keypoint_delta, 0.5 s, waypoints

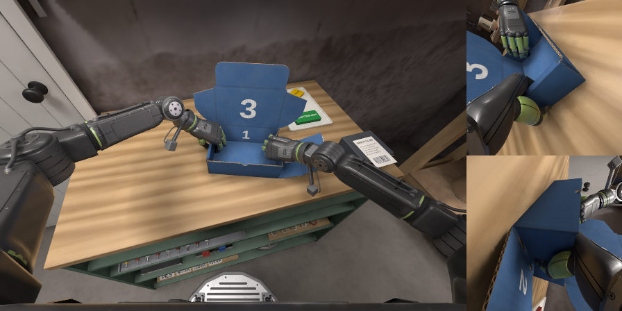R 141 533 446, 2 65 76, -100 0 3, 0, tips 18 43 123, 18 55 126, 5 53 126, -12 49 121, -28 49 109. L -75 539 453, -1 98 21, -100 -2 8, 4, tips 15 -40 123, 21 -59 124, 4 -60 123, -12 -60 120, -27 -63 109. Base. Head 0 52. Camera 561, 0 79 62, 100 0 0

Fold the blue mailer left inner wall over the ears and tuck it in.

R500505500500498501500497501t499525488i502479491m500497499r501496498l502498499 L484497501535502498526497497t503472487i499510497m500506498r500502499l500500500 B500500500 E500500
